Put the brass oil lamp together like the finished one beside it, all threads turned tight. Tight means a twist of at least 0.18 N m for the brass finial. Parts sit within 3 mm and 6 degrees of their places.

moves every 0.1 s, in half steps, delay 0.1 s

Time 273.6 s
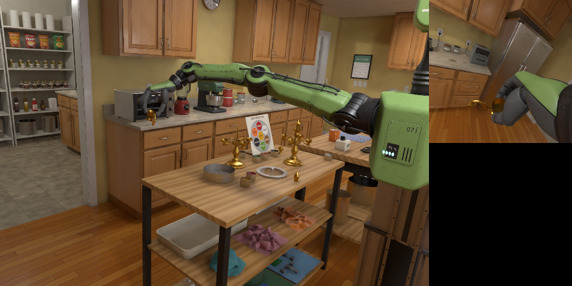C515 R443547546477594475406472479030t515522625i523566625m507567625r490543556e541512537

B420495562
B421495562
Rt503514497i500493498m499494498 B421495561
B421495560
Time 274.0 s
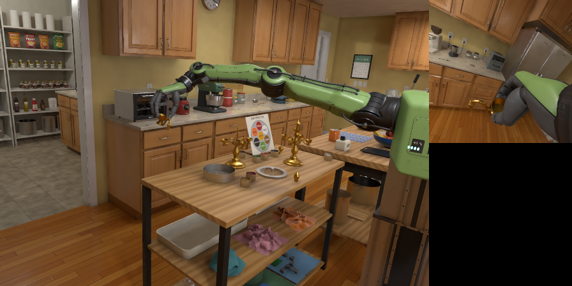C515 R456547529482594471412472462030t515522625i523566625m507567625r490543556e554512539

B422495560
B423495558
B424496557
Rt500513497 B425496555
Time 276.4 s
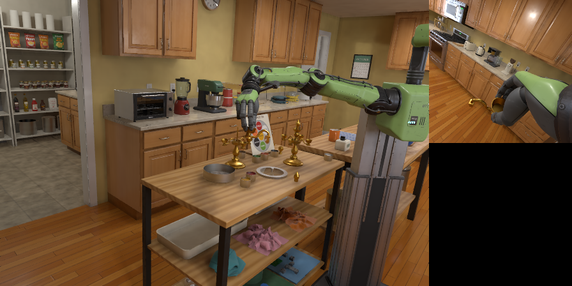C515 R531547498506594466459471413030t516522624i524566625m506567625r490543556e599513570

B495500505
hold
R502498499
hold
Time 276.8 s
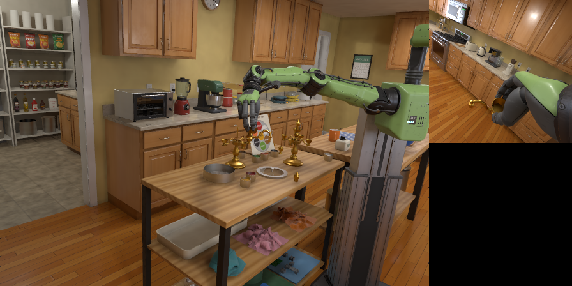C515 R532547497506594466460471413030t515522624i524566625m506567625r490543556e599513571

Rt502514497
hold
hold
hold
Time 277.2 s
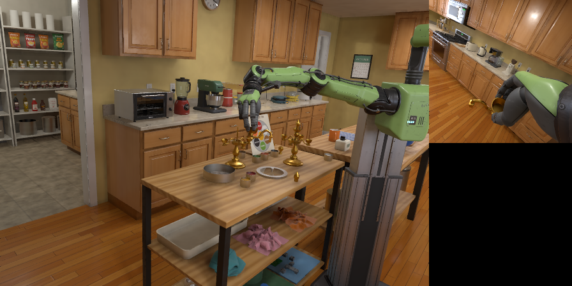C515 R532547497506594466460472413030t515522624i524566625m506567625r490543556e600512571

hold
B500500498
B500500492
B500500482
B500500472
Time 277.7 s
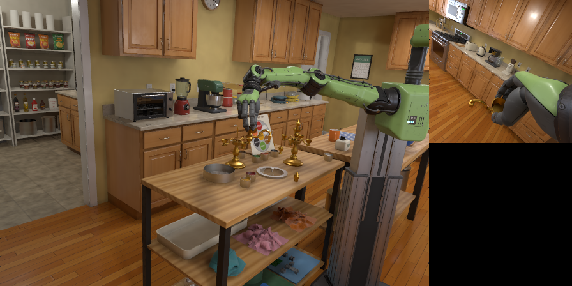C515 R531547499506594467459472413030t515522624i524566625m506567625r490543556e599512571

R499498506 B500500463
R498498507 B500500455
B500500447
B500500440
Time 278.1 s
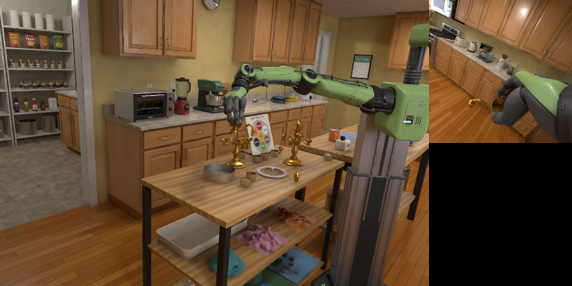C515 R519547521502594466450472418030t515522624i524566625m506567625r490543556e596513583

B500500433
R500498503 B500500427
B500500422
B500500419
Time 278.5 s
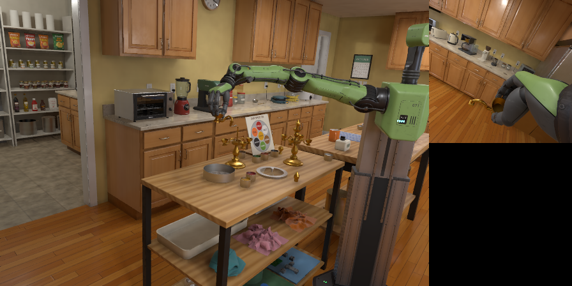C515 R504547562495594466435471430030t515522624i524566625m506567625r490543556e592513607

R501498502 B499500416
B499500414
B500500413
B500500413
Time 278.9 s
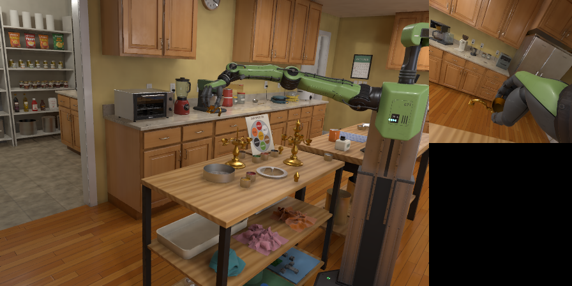C515 R498547616487594468420471448030t515522624i524566625m506567625r490543556e594513638

B500500415
B499500418
B500500421
R502498499 B500500425
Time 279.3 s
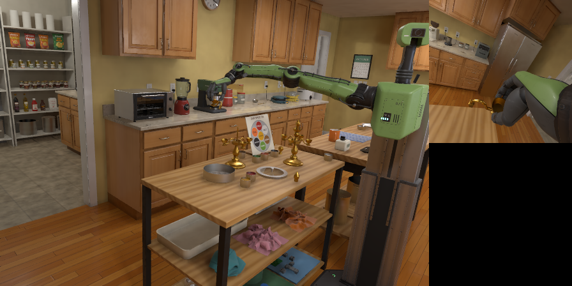C515 R505547669480594472410471468030t515522624i524566625m506567625r490543556e603513668

B500500431
B499500438
R499498496 B500500445
B500500452
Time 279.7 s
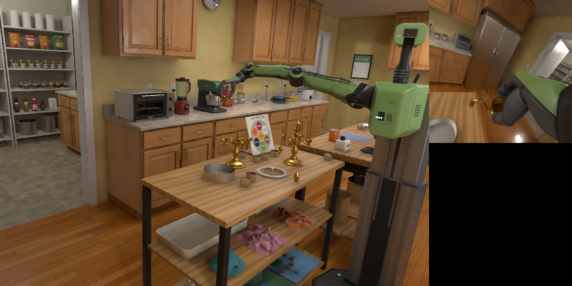C515 R519547710475594477405471486030t515522624i524566625m506567625r490543556e616513691

B500500460
R499500496 B499500469
R499500496 B500500478
B500500488
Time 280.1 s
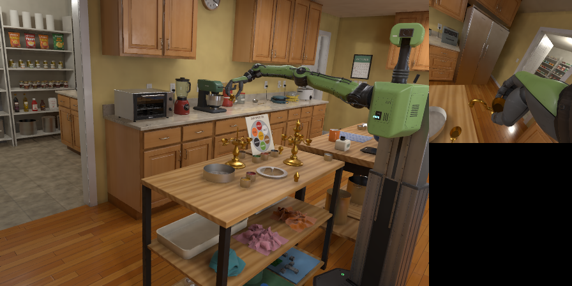C515 R531547731473594479404471497030t515522624i524566625m506567625r490543556e626513703

R498498494
hold
hold
hold
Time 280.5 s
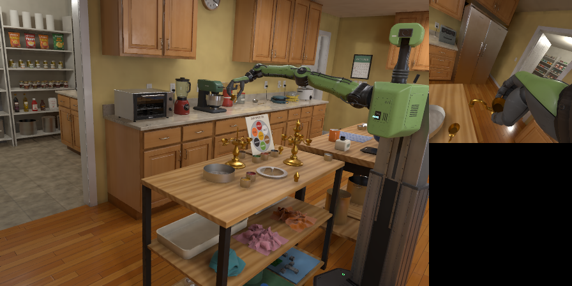C515 R532547733473594480404472498030t515522624i524566625m506567625r490543556e627512705

R501498502
hold
hold
hold
hold
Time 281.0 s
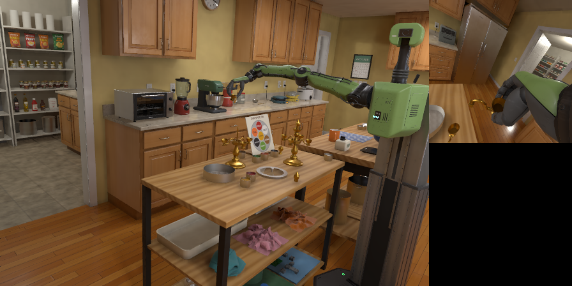C515 R532547733472594480404472498030t515522624i524566625m506567625r490543556e627512704

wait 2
R502502499
R502512499e500514500
R500526500e500528500
R500540500e500540500
R500550500e501544502
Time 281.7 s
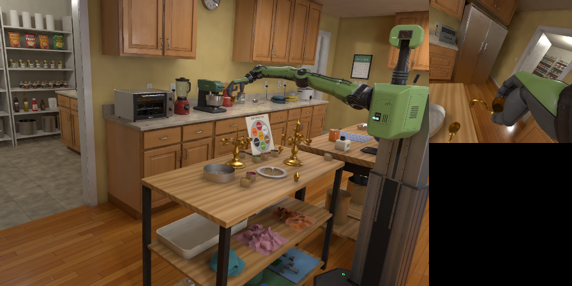C515 R532550733472594480404471498030t515522624i524566625m506567625r490543556e627515705

R500552500e501546502
R502546499e501544502
R502540499e500542500
R502540499e500542500
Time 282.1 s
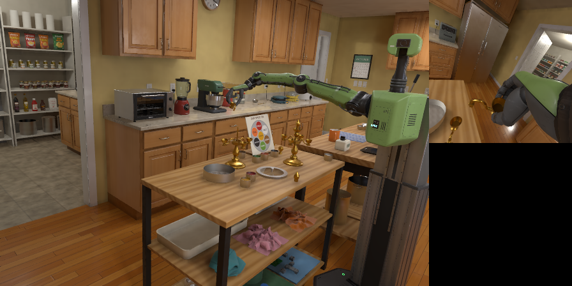C515 R532561733473594480404472498030t515522624i524566625m506567625r490543556e628526705

R502540499e500542500
R500540500e500542500
R500540500e500542500
R502540499e500542500
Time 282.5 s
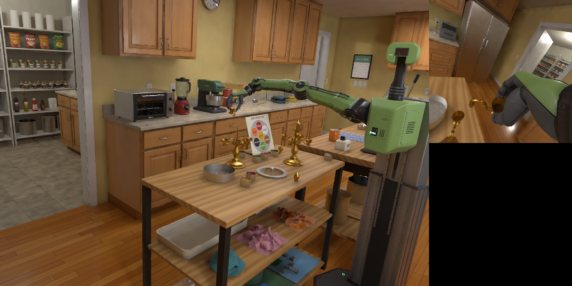C515 R532569733473594480404472498030t515522624i524566625m506567625r490543556e628533705

R502540499e500542500
R502538499e499542498
R500532500e498540497
R499520498e498530497
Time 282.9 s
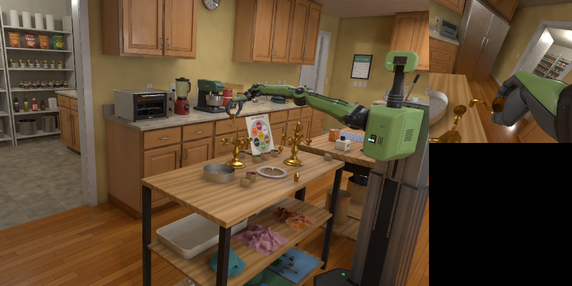C515 R532577733473594480404472498030t515522624i524566625m506567625r490543556e628542705

hold
R502498499
hold
R502500499
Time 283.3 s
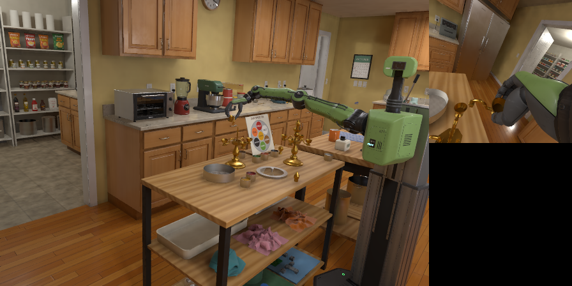C515 R532580733472594480404471498030t515522624i524566625m506567625r490543556e627545704

hold
R501500512503504498500t502514497i498493498
R503498538511514494500
R507508552517520490500
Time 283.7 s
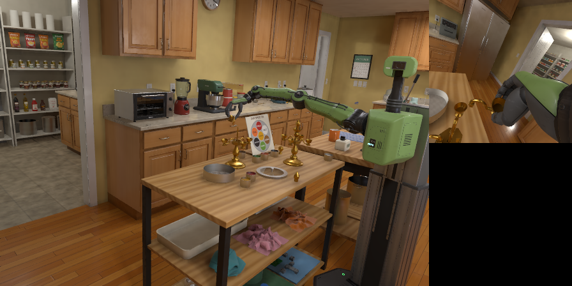C515 R532580734473594481404472499030t516522624i524566625m506567625r490543556e627546704

R513536550519516486500
R517566530515506484500
R517584500507494482500
R514580472498488484500
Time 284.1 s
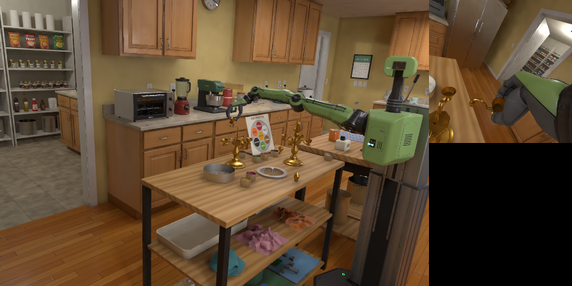C515 R534587743480598495402481505030t516522624i524566625m506567625r490543556e624550702

R511564454492486486500
R506540455493488490500
R504518475
R501504492499498498500
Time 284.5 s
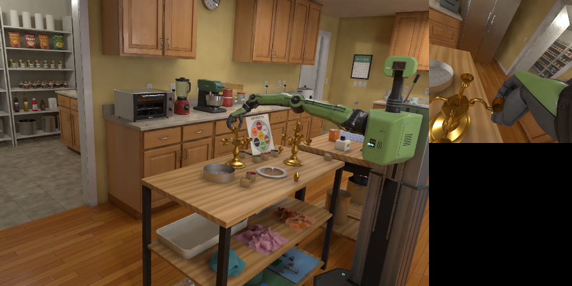C515 R537601736491599490400491497030t516522624i524566625m506567625r490543556e625551703

hold
hold
hold
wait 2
R518494517502494499500t500514497
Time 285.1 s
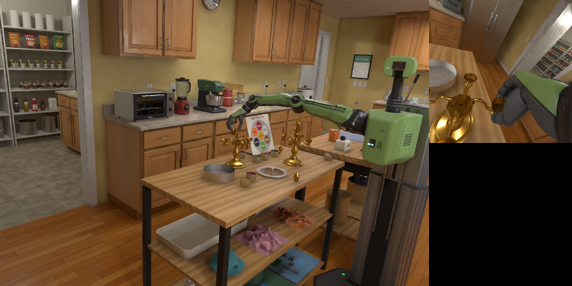C515 R537601735492599489400491496030t516522624i524566625m506567625r490543556e625551703

R538488534503490500500
R554488545503486500500
R554488542503486500500
R535492526503490500500
